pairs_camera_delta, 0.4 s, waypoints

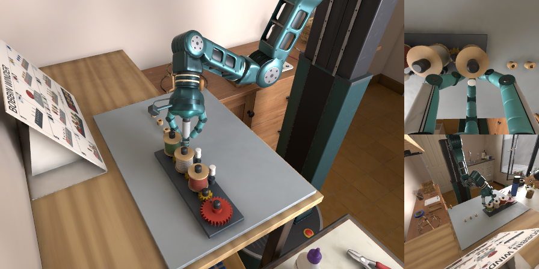R -45 4 812, -5 75 66, -2 -66 75, 26, tips 0 -21 152, 18 10 152, -18 11 152. Base. Camera 1537, 1 -75 -66

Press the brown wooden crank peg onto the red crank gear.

position x=+1 y=-19 z=-15 grip=+5 thumb thumb_x=+0 thumb_y=-2 thumb_z=+0 index index_x=+3 index_y=+1 index_z=+0 middle middle_x=-1 middle_y=+1 middle_z=+0 | base forward=+0 left=+0 turn_left=+0.0
